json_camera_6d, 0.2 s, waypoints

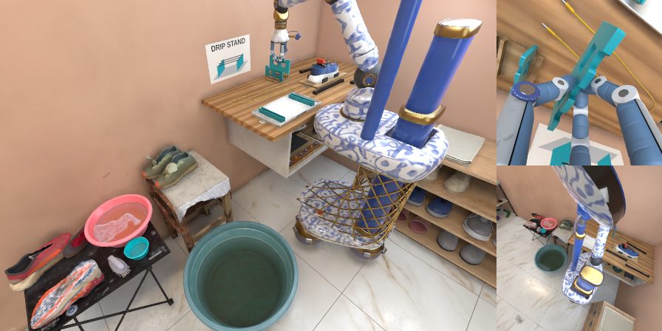R 165 -563 1273, 4 75 66, -74 46 -49, 2, tips 0 -13 146, 5 5 145, -5 5 146. Base. Camera 1409, -5 -76 -64
{"arm": {"position": [0.165, -0.563, 1.273], "rotation": [0.674, 0.465, -0.574, -0.738, 0.464, -0.490], "gripper": 0.002, "thumb": [0.000, -0.013, 0.146], "index": [0.005, 0.005, 0.145], "middle": [-0.005, 0.005, 0.146]}, "base": [0.000, 0.000, 0.000]}

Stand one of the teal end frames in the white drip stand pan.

{"arm": {"position": [0.153, -0.527, 1.230], "rotation": [0.667, 0.456, -0.589, -0.744, 0.456, -0.489], "gripper": 0.025, "thumb": [0.000, 0.013, 0.131], "index": [-0.021, -0.012, 0.122], "middle": [0.021, -0.013, 0.121]}, "base": [0.000, 0.000, 0.000]}
